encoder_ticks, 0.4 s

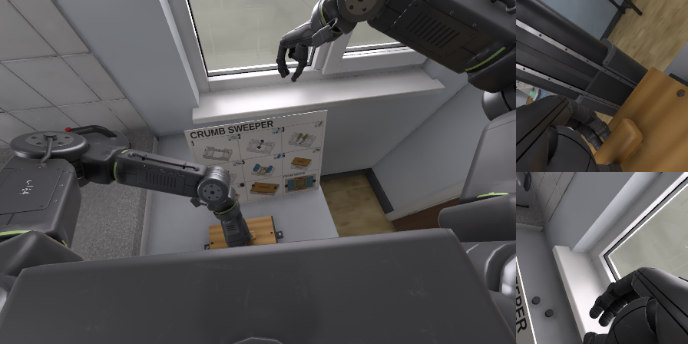R joints 95 49 -78 109 85 -69 22, 521 -118 381, 0 0 -100, 76 64 0, 14, tips 13 26 104, 20 52 105, 5 53 105, -9 34 55, -18 33 50. L joints 71 33 -112 128 95 -57 -94, 200 35 103, 2 -26 -97, 100 8 0, 21, tips 13 -23 105, 21 -56 106, 6 -56 105, -8 -35 47, -18 -35 43. Torso joints 852. Base. Head -5 62. Camera 118 -6 653, 47 -4 -88, -9 -100 0
3127,2608,1159,3291,3012,1264,2300,14,13,26,104,20,52,105,5,53,105,-9,34,55,-18,33,50,2860,2424,775,3500,3129,1403,975,21,13,-23,105,21,-56,106,6,-56,105,-8,-35,47,-18,-35,43,852,0,0,2048,1991,2752

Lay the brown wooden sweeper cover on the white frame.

3127,2608,1159,3291,3012,1264,2300,14,13,27,104,20,52,105,5,53,105,-9,34,55,-18,33,50,2848,2421,768,3486,3119,1407,965,6,15,-42,99,19,-46,103,5,-48,102,-8,-35,47,-18,-35,43,852,0,0,2048,1992,2752
